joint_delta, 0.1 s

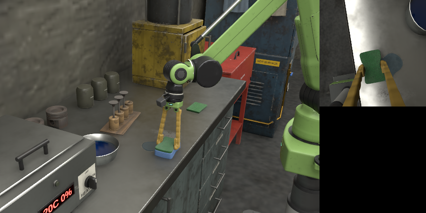R joints -43 23 132 7 83 -49, 509 483 34, -1 18 -98, 100 4 0, 48. Torso joints 197. Camera 88 1465 641, 39 -83 -40, -90 -44 3

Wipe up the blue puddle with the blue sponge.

R503511507499503497499
